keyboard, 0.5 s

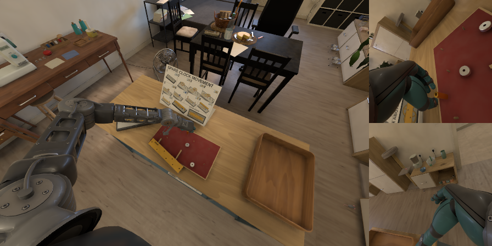R 503 493 -317, 26 57 78, 83 29 -49, 96, tips 15 -12 123, 21 106 124, 4 106 125, -13 107 122. L 21 719 385, 6 95 32, -98 0 19, 19, tips 15 -30 124, 24 -65 125, 7 -64 125, -10 -40 66. Base. Head 36 59. Camera 786, 0 85 52, 100 0 0

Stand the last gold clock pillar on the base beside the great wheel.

L> f15 x16 thumb 0 -6 0 index 0 7 0 middle 0 9 0
